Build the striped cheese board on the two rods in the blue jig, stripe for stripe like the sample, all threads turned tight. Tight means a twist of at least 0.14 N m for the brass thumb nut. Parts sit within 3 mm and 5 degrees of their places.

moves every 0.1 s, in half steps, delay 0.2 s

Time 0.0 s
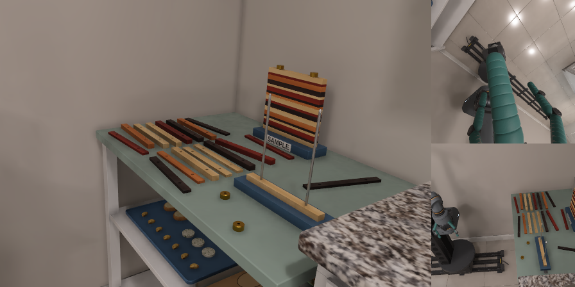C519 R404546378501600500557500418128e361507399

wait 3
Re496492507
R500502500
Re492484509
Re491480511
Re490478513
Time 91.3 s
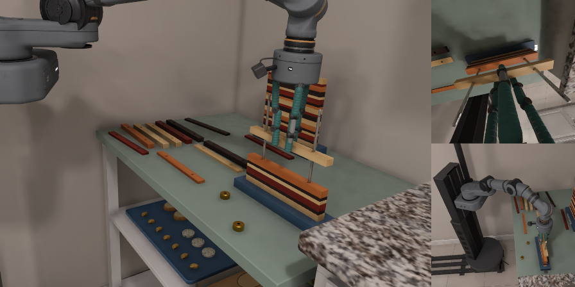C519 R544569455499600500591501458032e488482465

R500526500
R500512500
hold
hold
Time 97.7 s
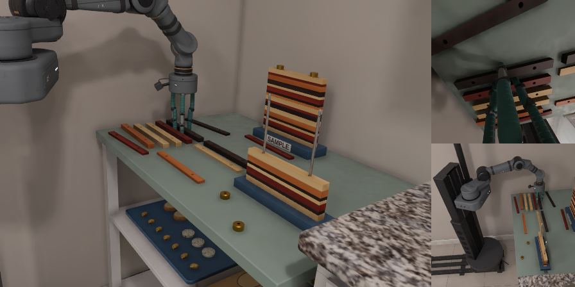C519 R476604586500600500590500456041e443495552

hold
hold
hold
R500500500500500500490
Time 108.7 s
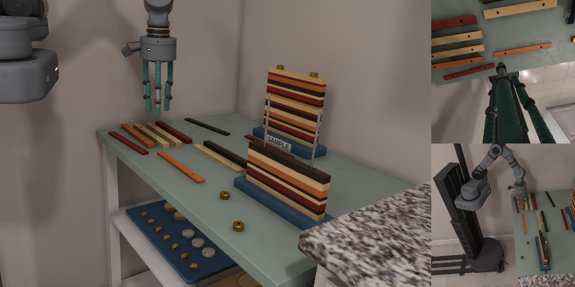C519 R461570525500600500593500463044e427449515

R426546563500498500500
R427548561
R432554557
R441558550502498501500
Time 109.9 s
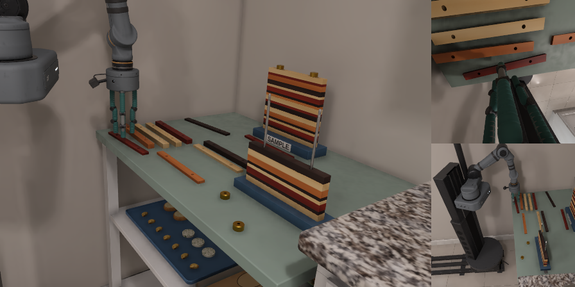C519 R431597549500600500594500465044e418467538

R501506498
R506516494501500498500
R509524494
R505526496
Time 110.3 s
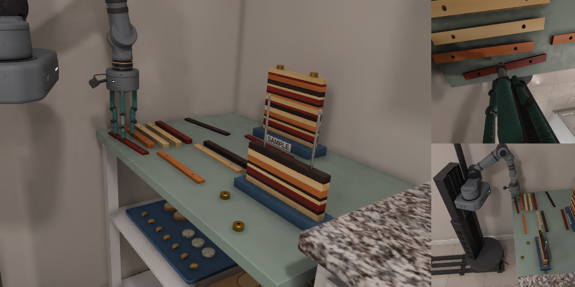C519 R431597549499600500594500465044e418467538

R503522499
R500520500
R500514500
hold
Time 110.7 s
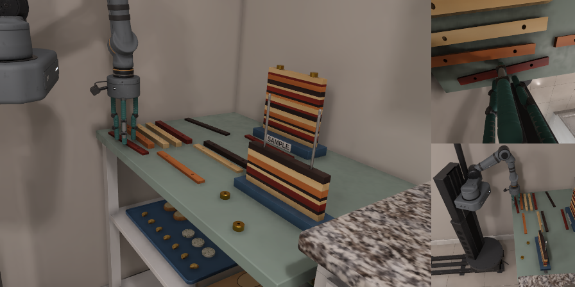C519 R433602548500600500594500465044e421471539

hold
R498500499500500500480
hold
R500500500
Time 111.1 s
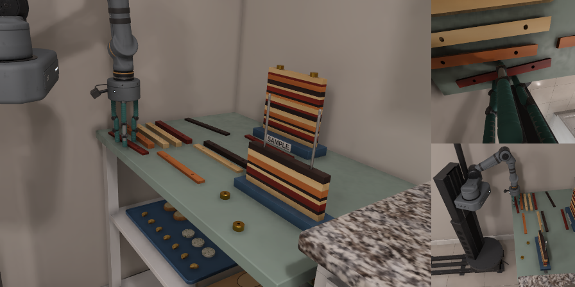C519 R433604548500600500594500465044e422473539

hold
hold
hold
hold
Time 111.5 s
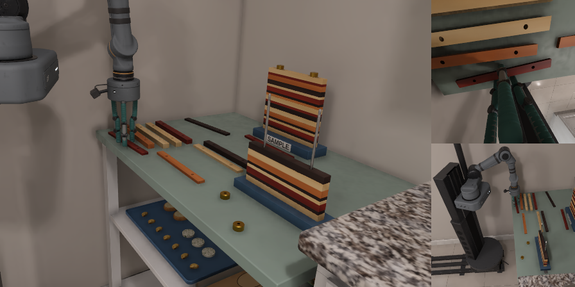C519 R433604548500600500594500465033e422473539

hold
hold
hold
R500478500
R501452498
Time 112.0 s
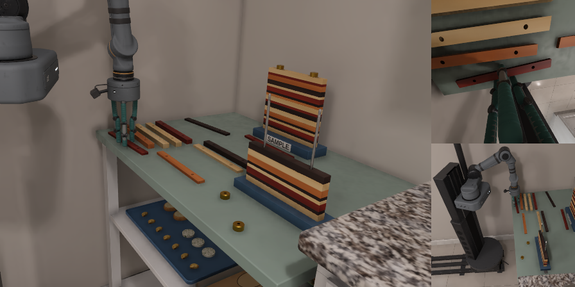C519 R433604548500600500594500465032e422473540

R512434491
R525428478497500501500
R547436461
R565448448
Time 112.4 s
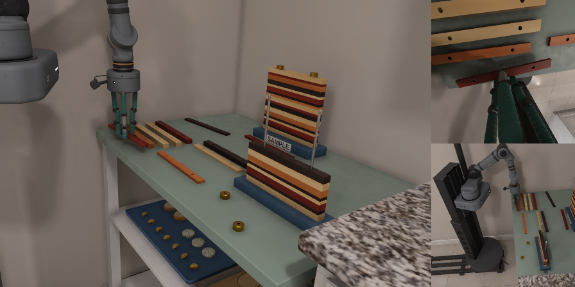C519 R434595548501600501594500465032e419465536

R572452441499502502500
R573452439
R572452441500502500500
R571452443
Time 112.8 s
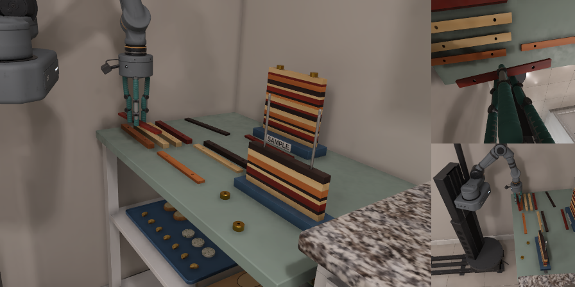C519 R446582537500600500594500465032e424455526

R571452443
R573452442498502499500
R573452442
R571452443500502500500
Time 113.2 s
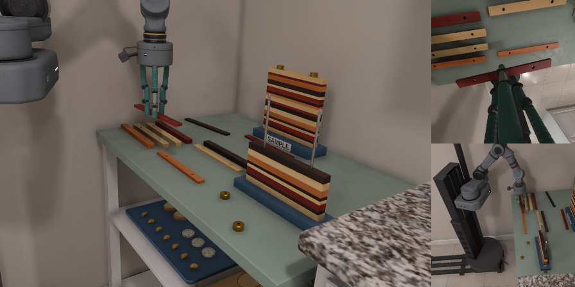C519 R462571524500600500593500464032e430449515

R571452443e520494463
R571452443500502500500
R571452443
R572454441
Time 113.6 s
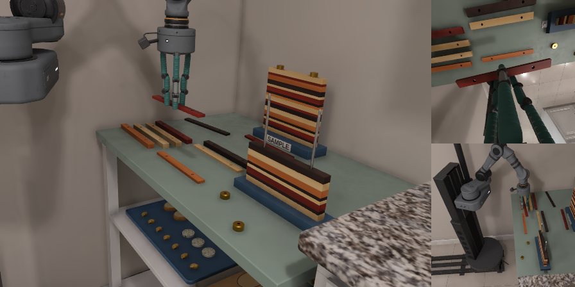C519 R478560511500600500593500463032e436446506

R572454441500502500500
R572452444
R571452443
R572454441498502499500
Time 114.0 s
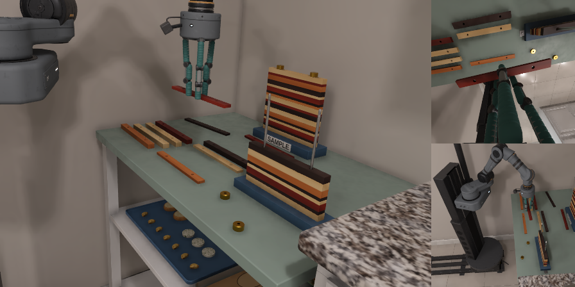C519 R494549498500600500592500461032e443445498

R574458440
R576464439501502498500
R578472438
R579478436501502498500
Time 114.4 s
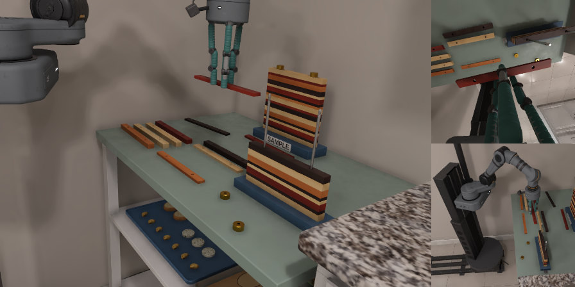C519 R509539485499600499592500460032e454447490

R580486434
R580494434
R580498434501502498500
R578500438
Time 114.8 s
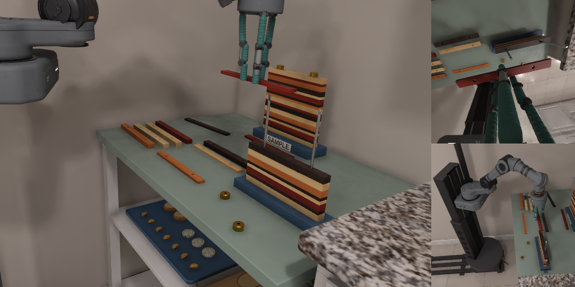C519 R527533471499600500591501459032e469454478

R563502452
R544502466
R523500486499500497500
hold
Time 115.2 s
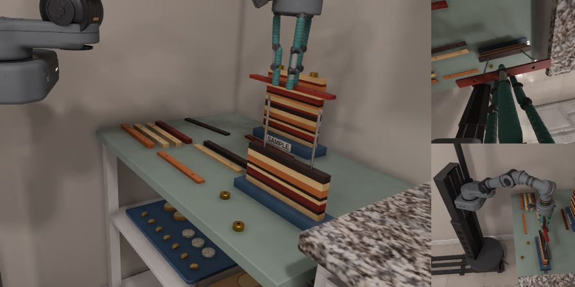C519 R543533458499600500591501458032e485467464

hold
hold
R495514492
R490526489500502500500
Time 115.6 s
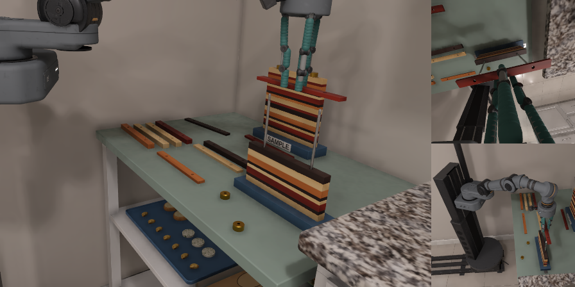C519 R545533456500600500591500458032e488470461

R490528496
R497524501
R500524500
R501526498e502514508
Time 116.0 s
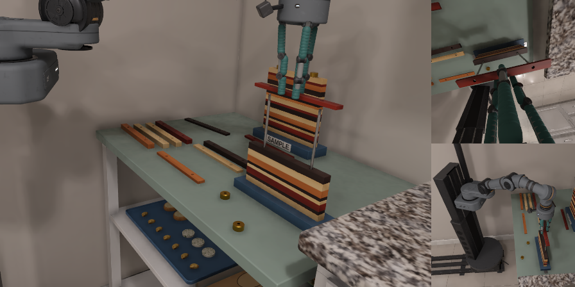C519 R544538455500600500590500457032e486469463

R500524500
R499518502
R500510500
hold
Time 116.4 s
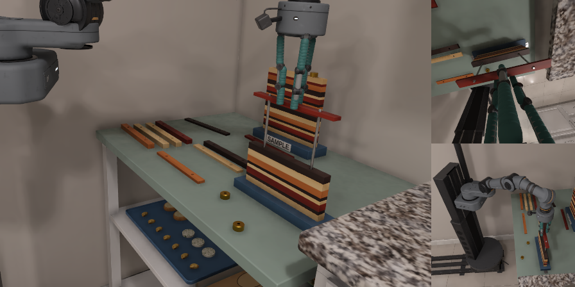C519 R544543455500600500590500457032e486471464

hold
hold
R500520500
R500546500500498500500
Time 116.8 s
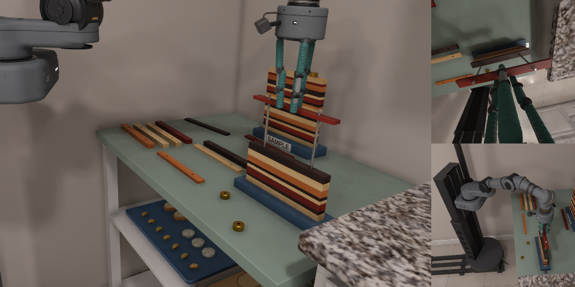C519 R544545455500600500590500457032e486471464

R500574500
R501590503
R502590501
R500578500
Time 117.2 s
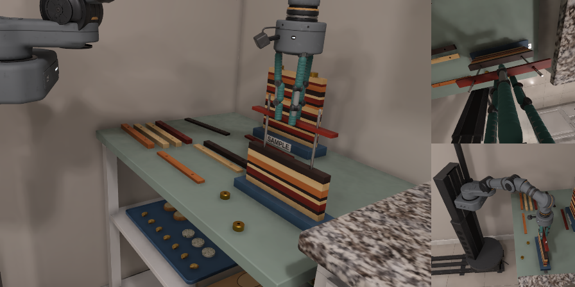C519 R544554455500600500591500458032e486475465

R500554500
R500530500
R500512500
R500502500
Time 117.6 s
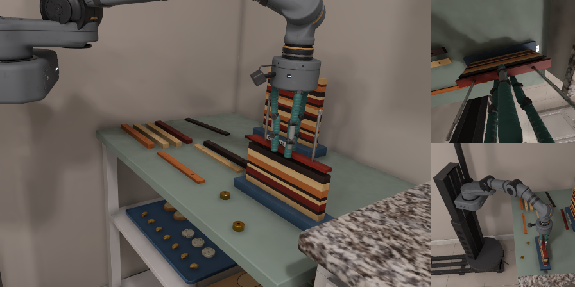C519 R544571455500600500591500458032e488482466

hold
hold
R500500500500500500511
hold
hold
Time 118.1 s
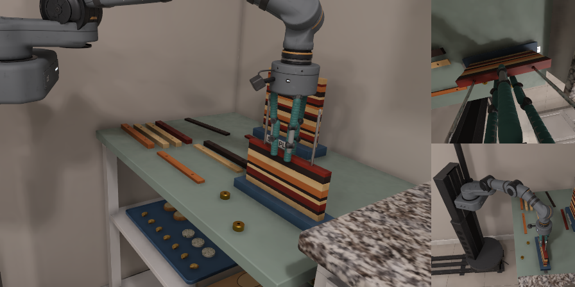C519 R544572455500600500591500458032e488483466

hold
hold
hold
R500476500
R500448500e494480501
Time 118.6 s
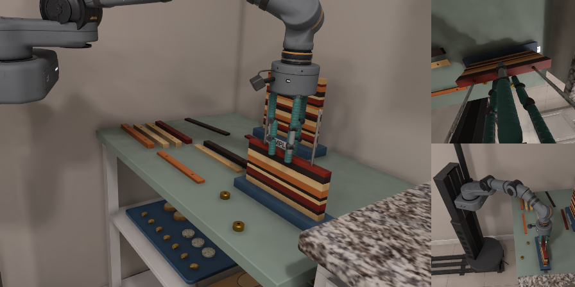C519 R544572455500600500591500458043e488483466

R498420499
R499402502
R500392500501500503500
R497394501
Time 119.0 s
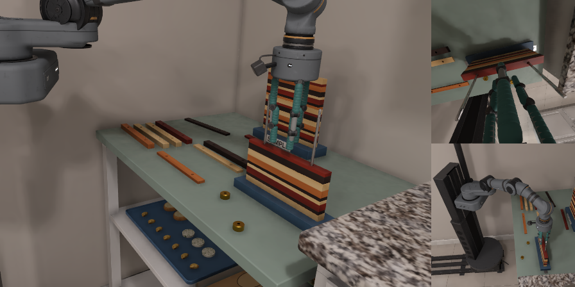C519 R544562455501600500591499458043e487478466

R486402515
R472412537
R454438563
R442470582
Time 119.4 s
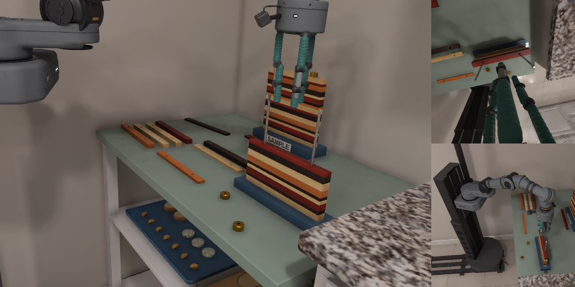C519 R543539456500600500591500458043e485468465

R436492588e438456574
R436504588499502502500e438466574
R436514585e440472566
R437524583
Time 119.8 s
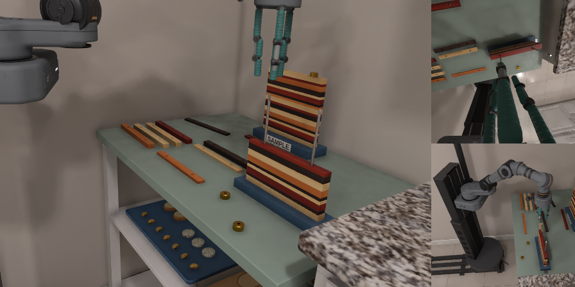C519 R532530472500600501591500458043e473456477

R440534583
R441540581
R442544579
R443548577
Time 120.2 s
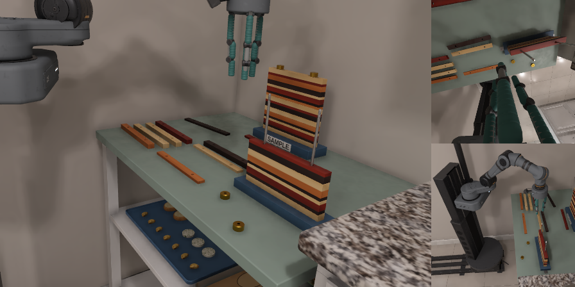C519 R518535491500600500590500457043e460451491

R444550576
R444550576
R443550577500502500500
R443550577
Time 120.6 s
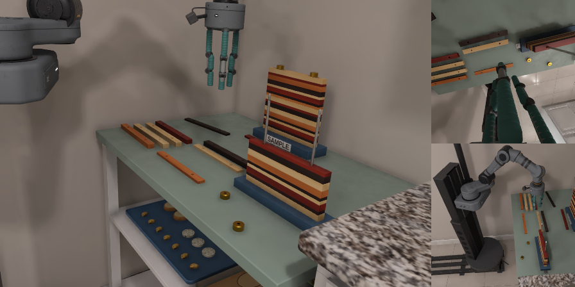C519 R505546508500600500590500457043e451450502

R444550576e470518549
R446550577
R443550577
R444552576
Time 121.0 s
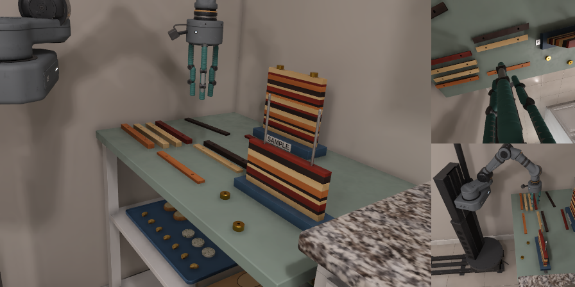C519 R492557525500600500590500456043e445452513

R446550577
R444550576
R443550577
R444550576
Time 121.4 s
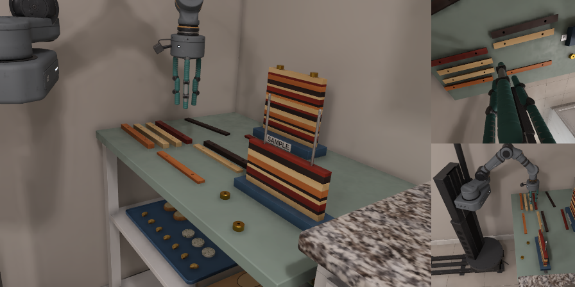C519 R480569542500600500590500456043e440457524

R446550577
R447552575501502498500
R449556572
R453558560e476552546
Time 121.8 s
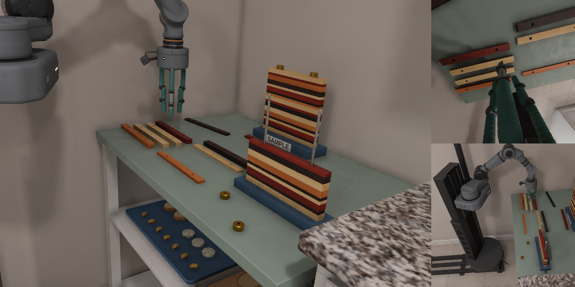C519 R467580559499600500590500456043e435464536

R471556539502500501500e487548529
R489548514
R501526503
R503508499
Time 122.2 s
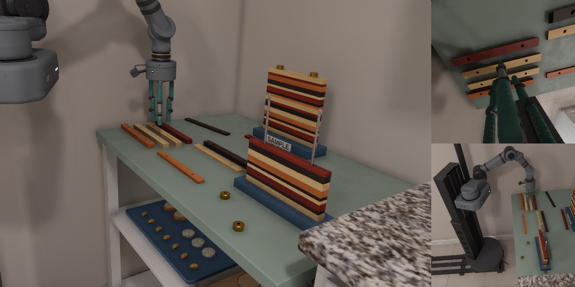C519 R458593572500600499589500455043e430475546

hold
hold
R502510497
R503522495501498498500
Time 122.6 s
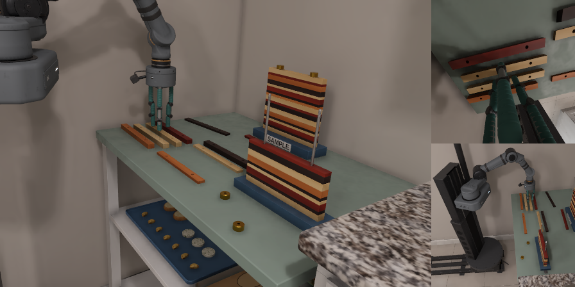C519 R458597573500600500590500455043e431477547

R502526497
R501524498
R500520500
R500516500
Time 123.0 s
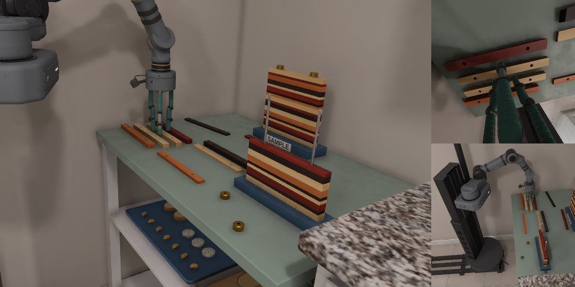C519 R458600572500600500590500456043e432480547

hold
hold
R500500500
R500502500500500500481
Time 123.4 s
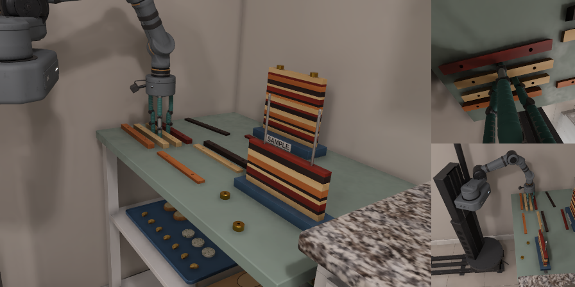C519 R458604572500600500590500456043e432483548

hold
hold
hold
hold
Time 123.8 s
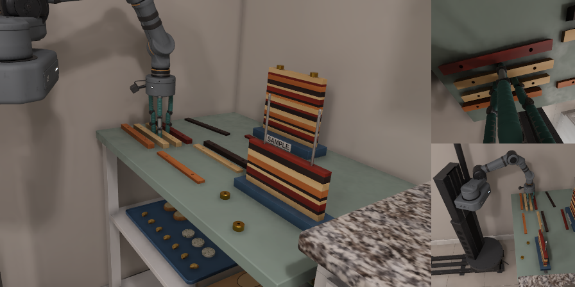C519 R458604572500600500590500456036e432483548

hold
hold
hold
hold
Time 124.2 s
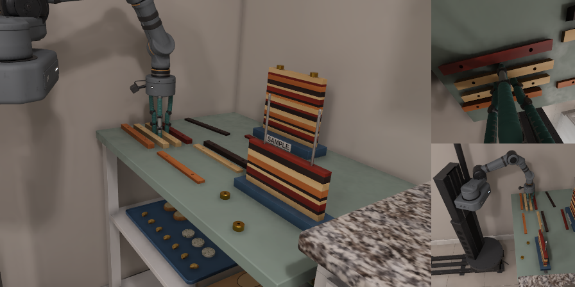C519 R458604572500600500590500456033e432483548

hold
R500476500
R501450498499500502500
R507432488
R519424474
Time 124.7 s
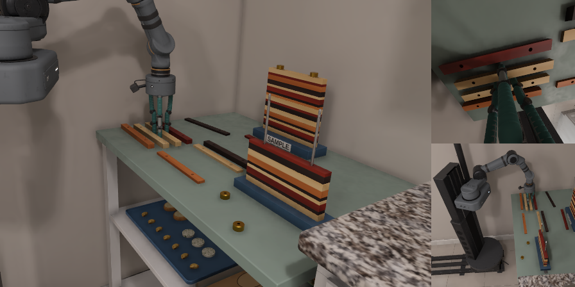C519 R458602572501600501590500456032e432481548

R536426454
R546434437
R552438431
R552438431
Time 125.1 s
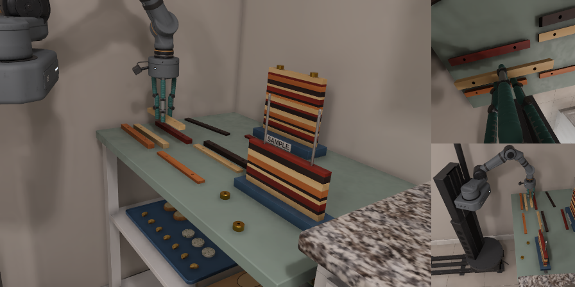C519 R462586566500600500590500456032e432469541

R551438433
R551438433e512470451
R552438431
R551438433
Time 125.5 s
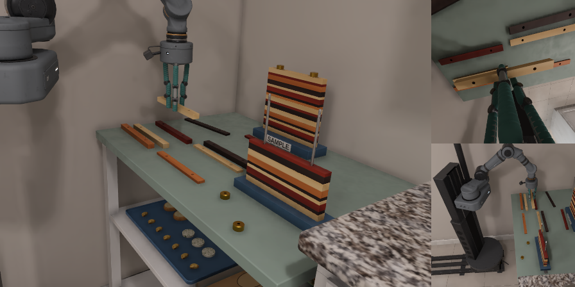C519 R474572551500600501590500456032e437458529

R551440433
R554440432
R554438432
R552438431
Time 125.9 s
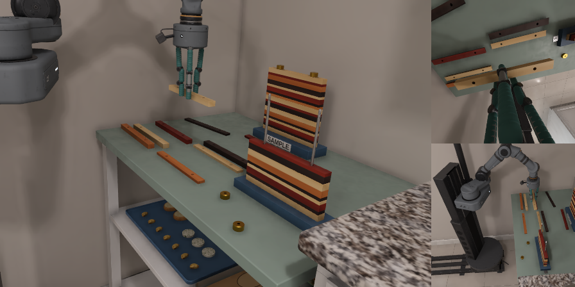C519 R485558536500600500590500456032e439452518

R552440431
R552444431
R554450428
R559458424
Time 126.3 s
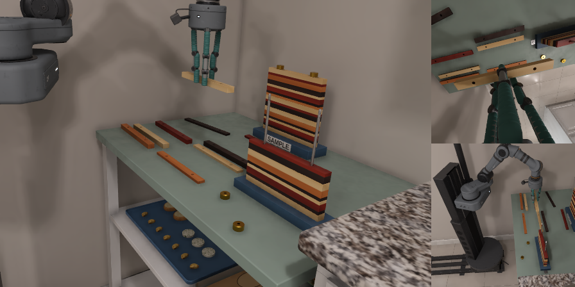C519 R497545521500600500590500456032e444448508

R561468420
R562478418500498500500
R563488417
R564496415e554528451
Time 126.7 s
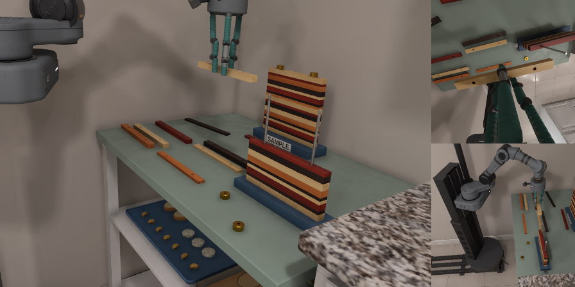C519 R509535504500600500590500456032e453447498

R564500415
R564500415
R564500415
R564500415
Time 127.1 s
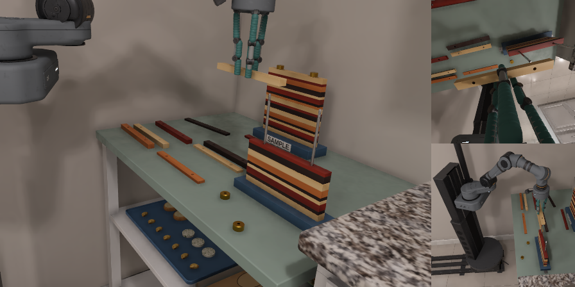C519 R523533485499600500590501457032e466453487

R563500417
R561500420
R550500434
R536500454
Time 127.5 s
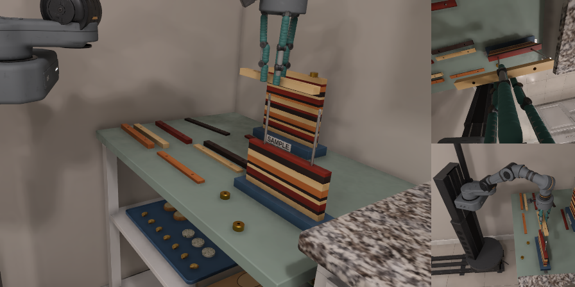C519 R537533466499600500590501457032e480462472

R518498478
hold
hold
hold
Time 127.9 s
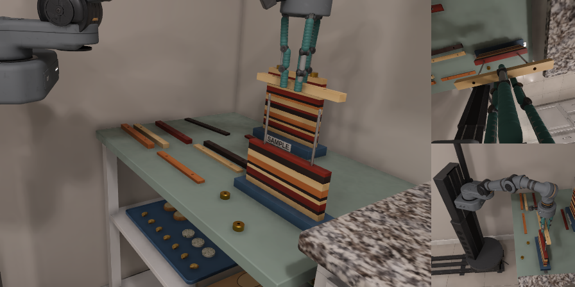C519 R545533456499600500590501457032e488471461

R496514495
R491526492501500498500
R491528495
R496524500
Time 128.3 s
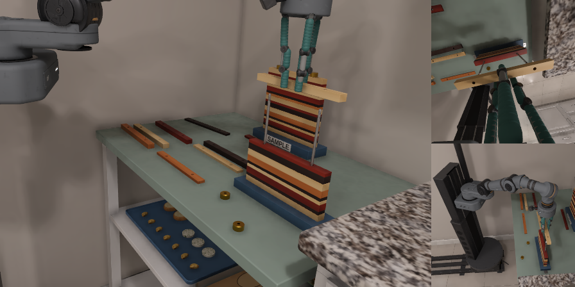C519 R545534456500600500590500457032e487470462

R500526500
R501526498e503514507
R501522498
R499516502
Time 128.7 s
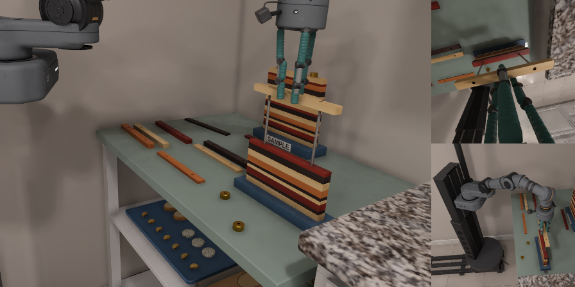C519 R544541455500600500590500457032e485469463

R500510500
hold
hold
hold
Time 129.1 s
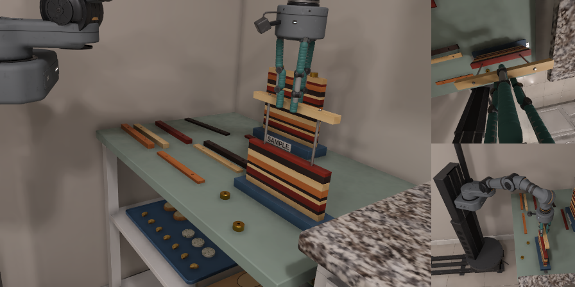C519 R544544455500600500590500457032e486471464

R499518502500498500500
R499542502
R500570500
R500586500
